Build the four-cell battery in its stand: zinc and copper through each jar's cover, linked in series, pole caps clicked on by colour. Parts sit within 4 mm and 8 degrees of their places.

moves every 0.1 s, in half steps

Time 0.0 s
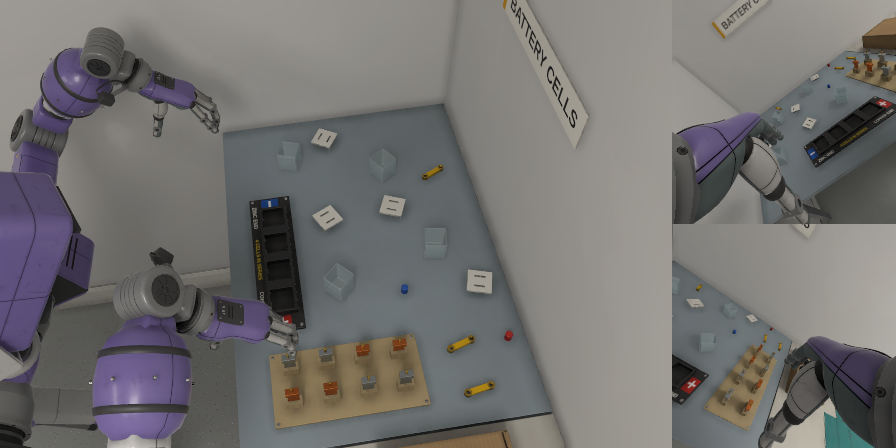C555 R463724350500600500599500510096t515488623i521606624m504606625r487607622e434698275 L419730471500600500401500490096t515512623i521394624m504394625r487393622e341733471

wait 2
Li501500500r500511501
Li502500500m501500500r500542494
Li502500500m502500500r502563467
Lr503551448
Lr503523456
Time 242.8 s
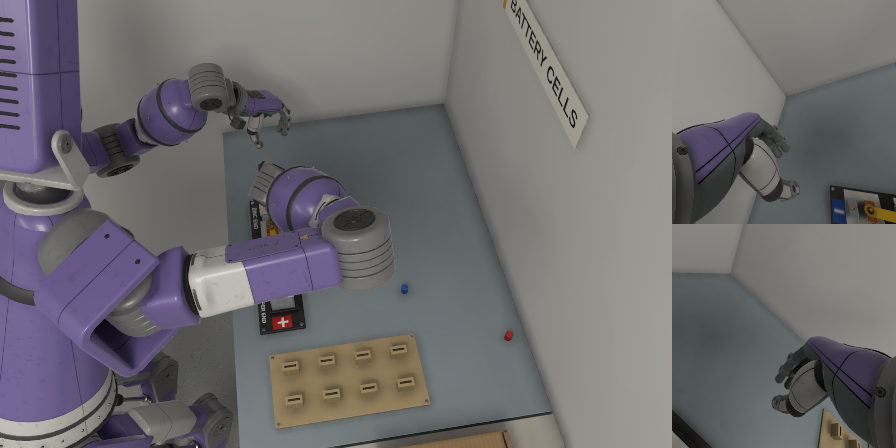C555 R495762427499600497595502532018t515530625i524563625m506563625r490540566e506681364 L460746476500600500428501431045t515483624i523423626m507424625r490460566e379738465

R613486481503488499500 L501548393499460502500e519518471
R606488482503490499500 L493546400499462502500e516506486
R594490483504492500500 L485542414500466500500e514504489
R581490485503492499500 L485534423500470500500e517486506
R569492488503492499500e498510456 L483532427498474499500e527432552
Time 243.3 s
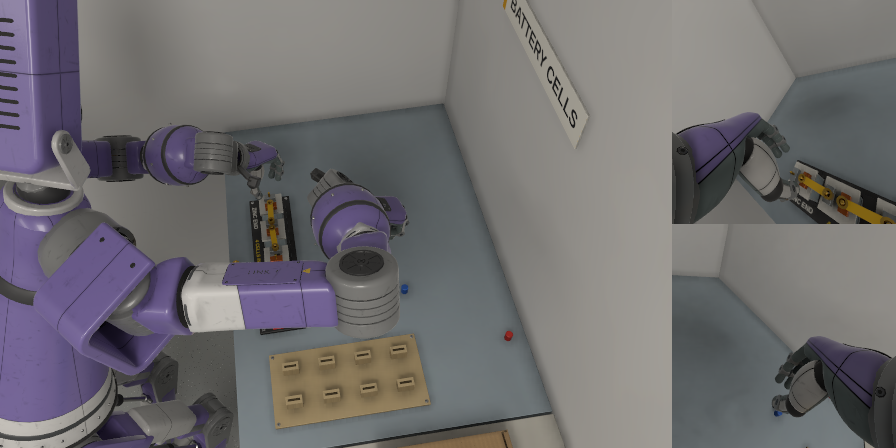C555 R520759423500600499592501540018t515530625i524563625m506563625r490540566e507680346 L458756452501600501452501412045t515483624i523423626m507424625r490460566e383740460

R556492492503494499500 L476532432497474501500e540388576
R547496492503496499500 L466538438498470504500e553382558
R534500495 L458544432496468503500e567400523
R523510494500498500500 L452552422497466501500e572424494
R511512496 L449562427499468502500e563464474
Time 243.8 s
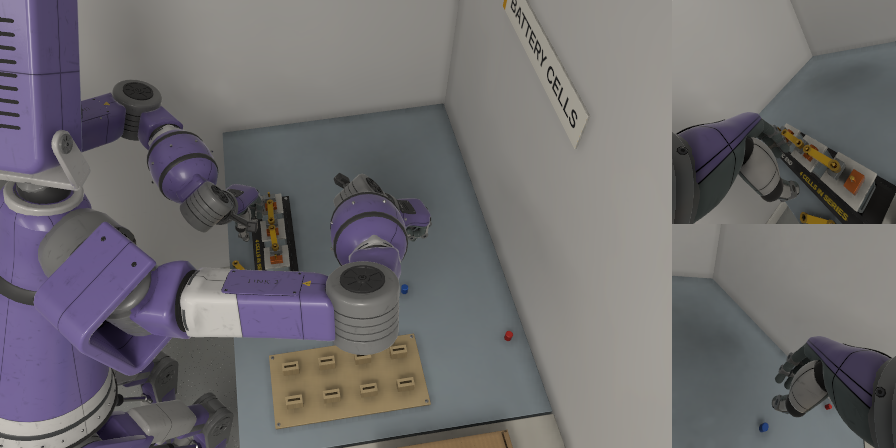C555 R529759422500600500590500543018t515530625i524563625m506563625r490540566e507681341 L448768434501600501477501403045t515483624i523423626m507424625r490460566e397715470

L451570437499472502500e546500463
R500502500 L462576451497480501500e529518465
L475574469497486501500e514526471
L488562485e504526479
L495544493
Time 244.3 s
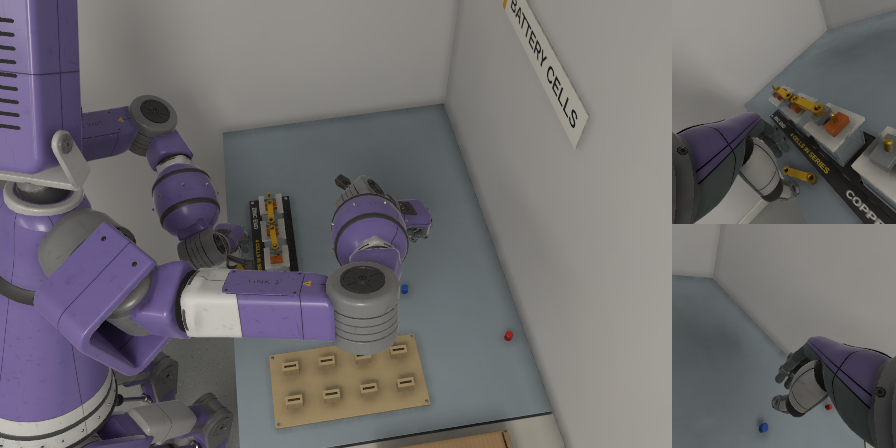C555 R529760422500600500590500543018t515530625i524563625m506563625r490540566e507681341 L441786425500600500490500400045t515483624i523423626m507424625r490460566e404719463

L499522497
L500508500
hold
hold
L502514501
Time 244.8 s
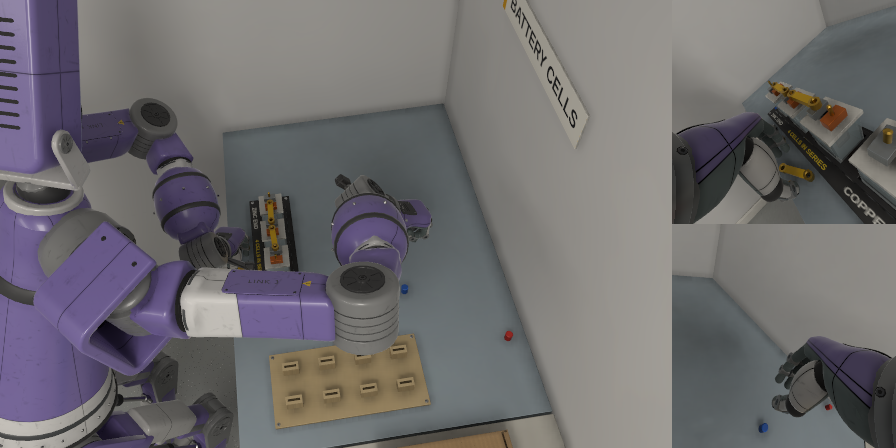C555 R529760422500600500590500543018t515530625i524563625m506563625r490540566e507681341 L441787425500600500490500400045t515483624i523423626m507424625r490460566e403720462

L503526499
L503532499
L502526501
L500516500
hold
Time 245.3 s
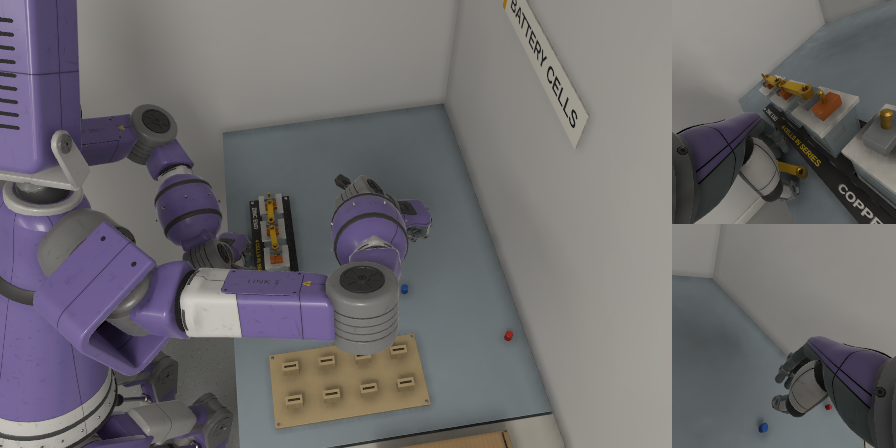C555 R529760422500600500590500543018t515530625i524563625m506563625r490540566e507681341 L442793425500600500490500400044t515483624i523423626m507424625r490460566e403723461

Lt500494500i501505500m500505500
hold
Li500506500m500505500
Lt501495500i500506500m500505500
Lt501495500i500506500m500505500
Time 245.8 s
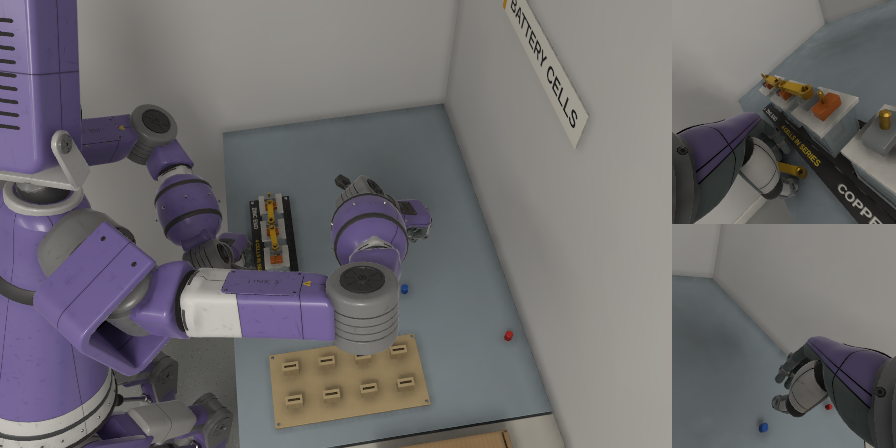C555 R529760422500600500590500543018t515530625i524563625m506563625r490540566e507681341 L442793425501600500490500400035t515479625i524427626m506431625r490460566e403723461

Lt501495500i500507500m500505500
Lt500495500i500507500m500505500
Lt500494500i499508499m500505500
Lt500494500i499509499m500505500
Lt500494500i499508499m500505500
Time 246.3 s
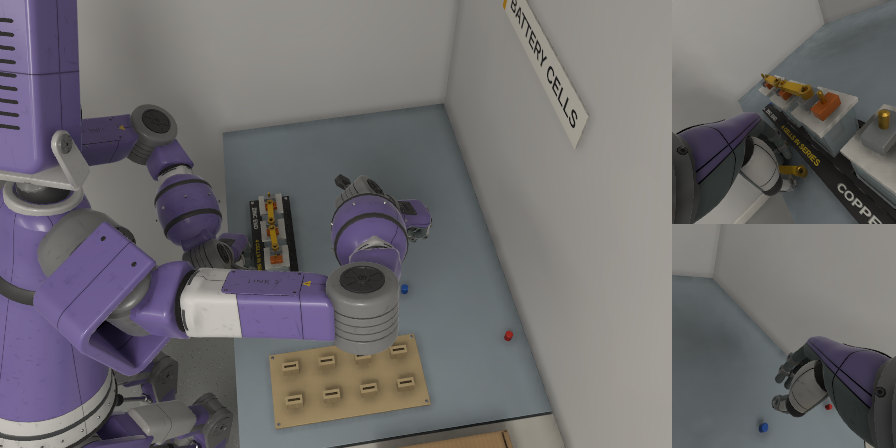C555 R529760422500600500590500543018t515530625i524563625m506563625r490540566e507681341 L442793425501600500490500400020t515473625i523437625m507438625r490460566e403723461

Lt500494500i500505500m500505500
Lt500494500i500505500m500506500
Lt500493499i500505500m500506499
Lt500491499i500505500m500506500
Lt500496499i500505500m500500499
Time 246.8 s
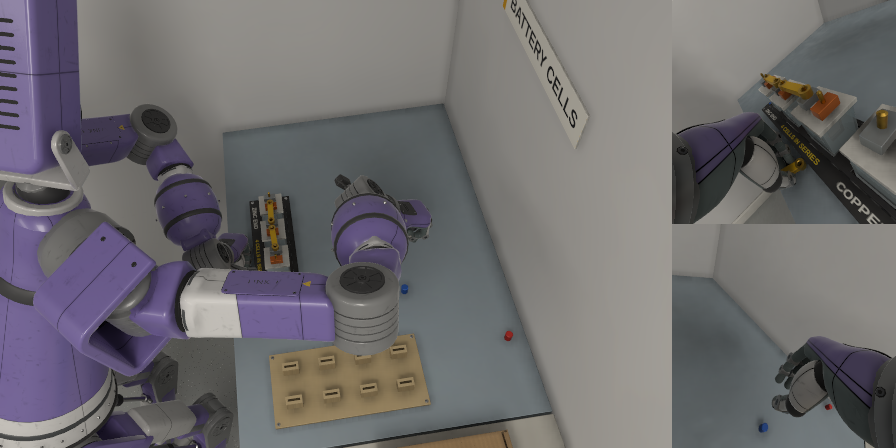C555 R529760421500600500590500543018t515530625i524563625m506563625r490540566e507681341 L442793425500600499490499401010t515470625i524445626m507445626r490460566e403723461

Li500505500m500499500
Lt500492498i500501499m499503499
Lt501486496i499503498m499506498r500499498
Lt502480494i499504497m499508496r500500497
Lt502482495i498506498m500507497r500500497
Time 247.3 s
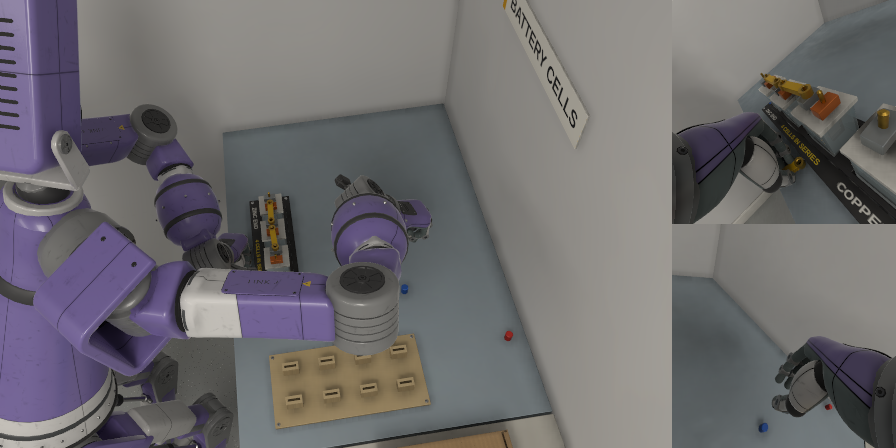C555 R529760422500600500590500543018t515530625i524563625m506563625r490540566e507681341 L442793425500600499490499400007t515468624i524446625m506446625r490460563e403723461

L498492504r500500497
L499470502i498507497r500500497e505482507
L502444496500506500500t501485495m499508496r500500497e511468510
L505428485500516500500e515460510
L509430478500526500500t500485495r500499497e519460507
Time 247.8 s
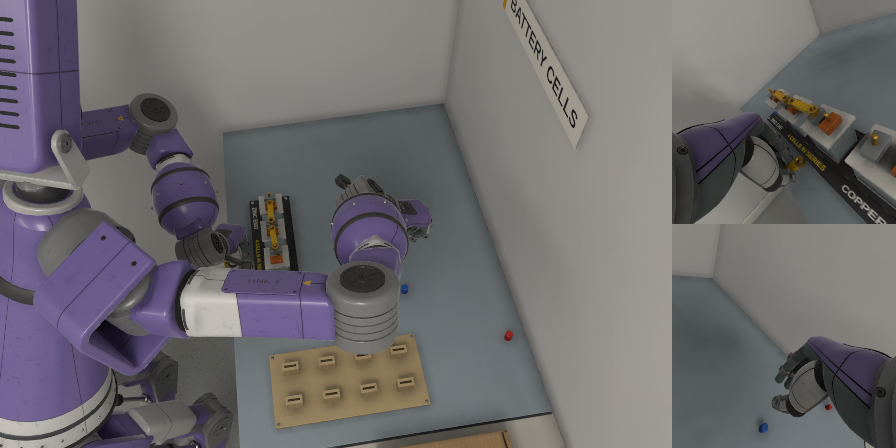C555 R529760422500600500590500543018t515530625i524563625m506563625r490540566e506681341 L442781423500600500483500401007t515467625i523445625m506445626r490460559e404718463

L511442474502534501500e521460504
L515456474502538501500e520462501
L517466475500538500500r500499498e517464502
L518474478500538500500e512466504
L517478480500540500500e509466505
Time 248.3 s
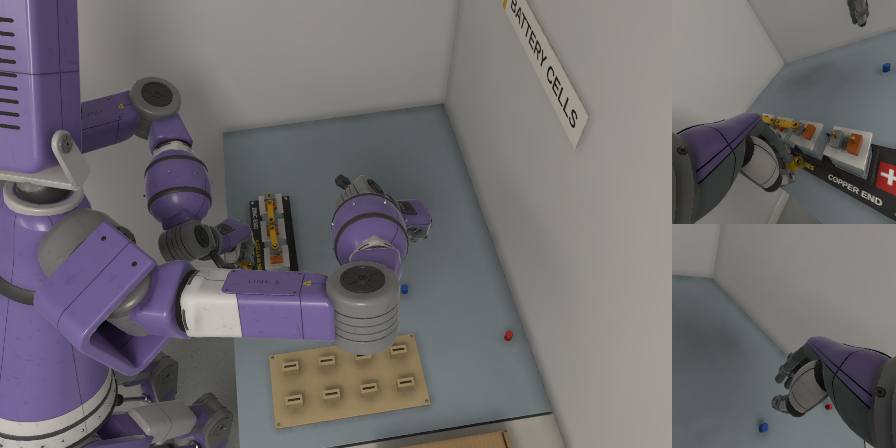C555 R529760422500600500590500543018t515530625i524563625m506563625r490540566e507681341 L446771417500600501451501413007t515467624i523445625m506445626r490458556e409708463

L519482480500540500500e505466507
L520486483498538499500e504468509
L522484487498540499500
L523486489499540502500
L524486492500538500500
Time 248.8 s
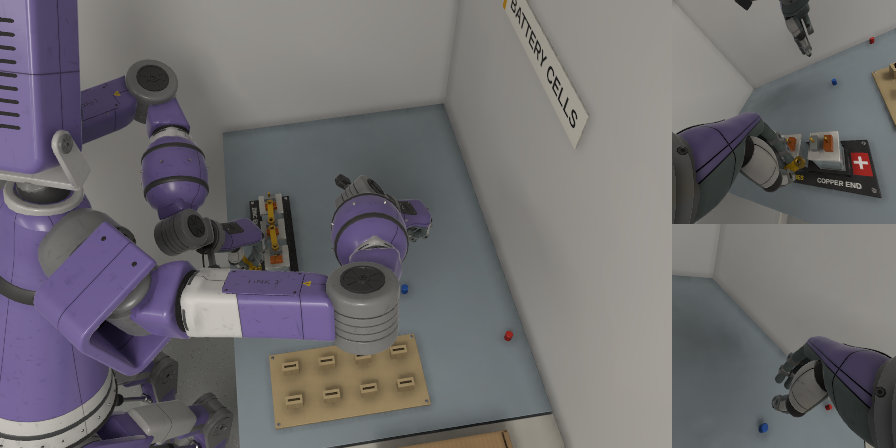C555 R529760422500600500590500543018t515530625i524563625m506563625r490540566e507681341 L452767413500600500424500435007t515467624i523445625m506445626r490458556e410700465

L525488495500538500500
L526488497500538500500e489466517
L530488499498540499500e487464516
L530488502498540499500
L529488504498538499500
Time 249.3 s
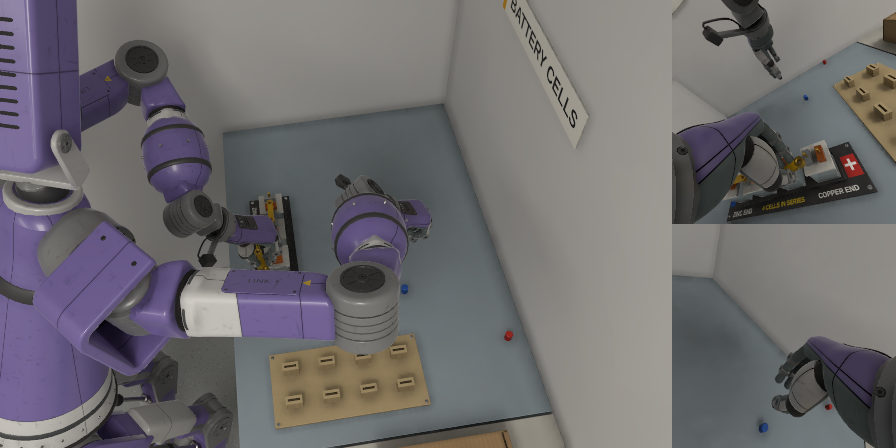C555 R529760422500600500590500543018t515530625i524563625m506563625r490540566e506681341 L459765413500600500406500465007t515467624i523445625m506445626r490458556e407692469

L529488506500536500500
L526492506500532500500
L520502505500522500500
L512512504498512499500
L504516502498506499500t499485496m500509496r500499500
